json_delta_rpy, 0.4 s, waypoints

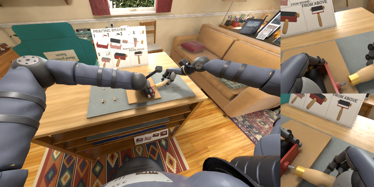R 547 -233 57, -11 44 -89, 97 25 0, 13, tips 15 27 124, 15 65 125, 6 45 62, -10 43 56, -22 42 51. L 526 -122 52, 11 -46 -88, -98 -21 -2, 96, tips 17 21 119, 22 -106 124, 5 -101 126, -12 -112 119, -28 -100 104. Head -8 49. Camera 116 -12 464, 66 -9 -75, -14 -99 0

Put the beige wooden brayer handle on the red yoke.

{"right": {"position": {"x": 0.0, "y": 3.0, "z": 0.6}, "rotation": {"roll": 0.0, "pitch": -0.1, "yaw": -0.1}, "grip": 0.00, "thumb": {"thumb_x": 1.1, "thumb_y": 14.1, "thumb_z": -4.0}, "index": {"index_x": 1.9, "index_y": -13.7, "index_z": -3.9}, "middle": {"middle_x": 0.0, "middle_y": -0.2, "middle_z": 0.2}, "ring": {"ring_x": -0.2, "ring_y": 0.2, "ring_z": -0.4}, "little": {"little_x": 0.4, "little_y": 0.0, "little_z": 0.1}}, "left": {"position": {"x": -1.1, "y": 1.0, "z": -5.4}, "rotation": {"roll": -0.3, "pitch": 1.0, "yaw": 2.0}, "grip": 0.98, "thumb": {"thumb_x": -3.9, "thumb_y": -18.4, "thumb_z": 4.2}, "index": {"index_x": -1.7, "index_y": 29.1, "index_z": 5.0}, "middle": {"middle_x": -1.5, "middle_y": 4.9, "middle_z": -0.1}, "ring": {"ring_x": 0.8, "ring_y": 12.5, "ring_z": 3.7}, "little": {"little_x": 2.4, "little_y": -3.2, "little_z": -1.7}}}
